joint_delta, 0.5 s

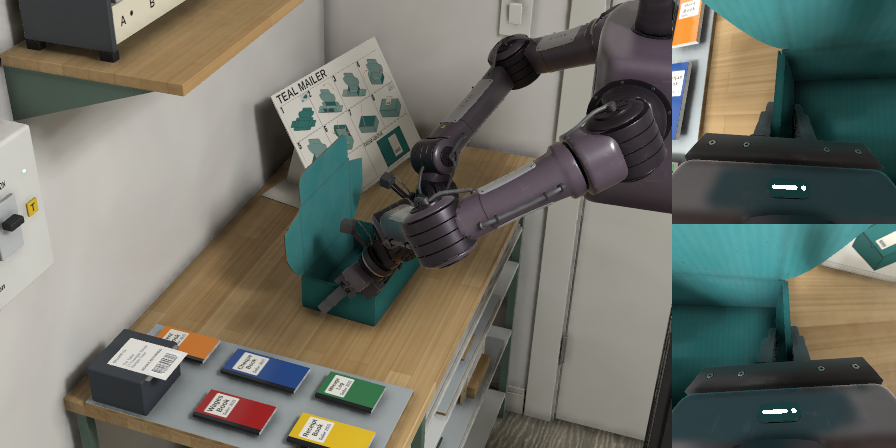R joints 62 26 -101 88 -51 -64 140, 535 -122 39, 62 -25 -75, -11 -97 23, 18. L joints 63 28 -104 84 -31 -55 111, 569 111 26, 64 12 -76, -13 -95 -27, 26. Torso joints 850. Base. Camera 47 1624 1199, 27 -81 -53, -95 -31 -1

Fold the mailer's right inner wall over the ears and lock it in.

R491487495469495493492508 L503493463489552497489499 T498 B500500500
